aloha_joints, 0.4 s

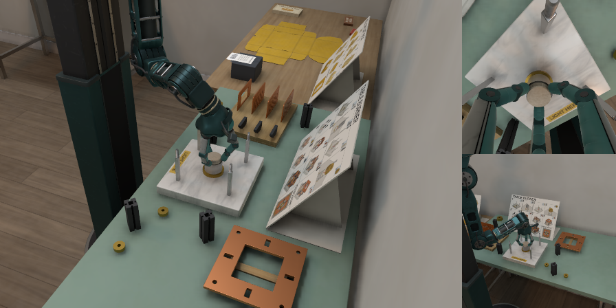R joints 41 -8 117 35 -87 125, 336 -136 87, 1 1 -100, -94 -34 -1, 37, tips 0 -27 152, 23 13 153, -24 14 151. Torso joints 811. Base. Camera 626 -935 768, -23 75 -62, 94 33 5
[0.715, -0.133, 2.045, 0.608, -1.526, 2.177, 0.25, 0.000, -0.027, 0.152, 0.023, 0.013, 0.153, -0.024, 0.014, 0.151, 0.811, 0.000, 0.000, 0.000]

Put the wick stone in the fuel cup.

[0.715, -0.136, 2.041, 0.608, -1.521, 2.172, 0.31, 0.000, -0.032, 0.152, 0.027, 0.016, 0.153, -0.029, 0.017, 0.152, 0.811, 0.000, 0.000, 0.000]
